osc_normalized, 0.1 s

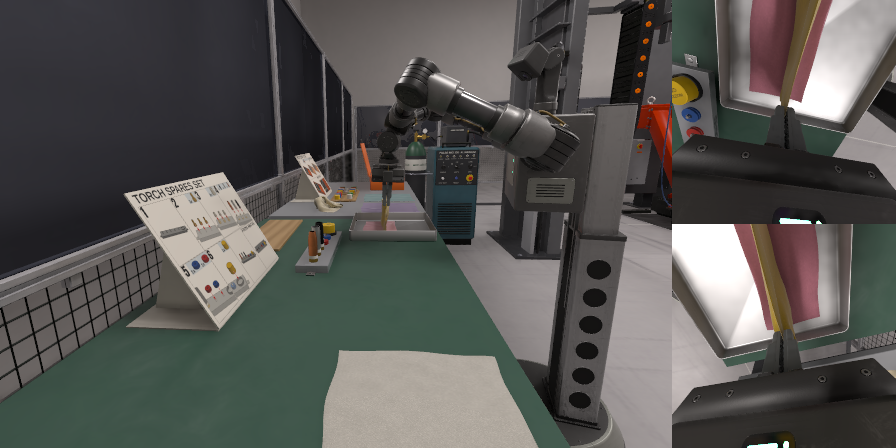R 576 -99 128, 4 1 -100, 97 23 4, 2. L 532 92 128, 4 1 -100, -97 -23 -4, 2. Base. Camera 258 1339 349, 34 -91 -23, -94 -34 -3

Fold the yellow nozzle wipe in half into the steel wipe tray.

[-0.041, -0.010, -0.025, 0.009, -0.021, 0.001, 0.95, -0.040, -0.011, -0.026, 0.008, -0.027, 0.000, 0.96, 0.000, 0.000, 0.000]
